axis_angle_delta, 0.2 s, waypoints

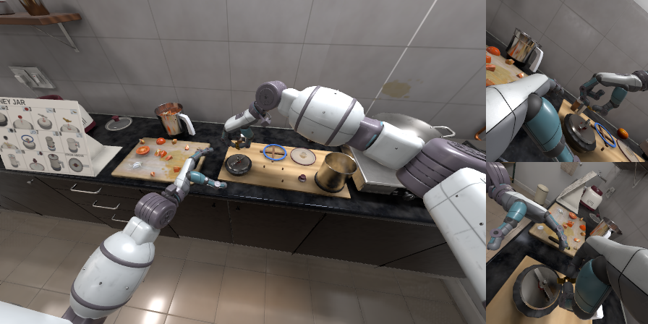R 713 125 94, 0 -1 -100, 7 100 -1, 4, tips 24 40 133, 27 73 135, 9 55 83. L 607 185 71, 55 -78 -30, -83 -54 -13, 119, tips 21 26 145, 30 -143 146, 6 -143 147. Base. Head 10 47. Camera 213 13 546, 67 12 -73, 17 -99 0

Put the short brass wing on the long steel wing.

right position: -2.2 -0.6 1.9; rotation: 0.03 0.03 -1.00 14.2; gripper: 0.0; thumb: 0.0 0.2 -0.1; index: 0.0 -0.1 -0.1; middle: 0.0 0.0 0.1
left position: 0.0 0.1 0.0; rotation: 0.11 0.69 0.72 0.1; thumb: 0.0 0.1 0.0; middle: 0.0 0.0 0.0
base: 0.0 0.0 0.0
head: -0.4 -0.8
